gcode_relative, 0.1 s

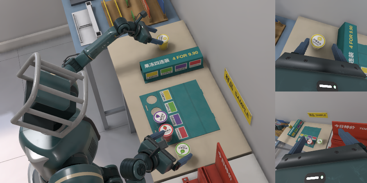R 394 -200 352, 75 43 -50, 46 -89 -7, 110. L 556 523 98, 76 2 -65, 3 -100 1, 76. Base. Camera 195 -874 1594, 10 60 -80, 95 -29 -10

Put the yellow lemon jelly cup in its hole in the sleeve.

T2 G91 G1 X-0.4 Y1.3 Z-1.0 A0.4 B0.1 C0.6 S76.2
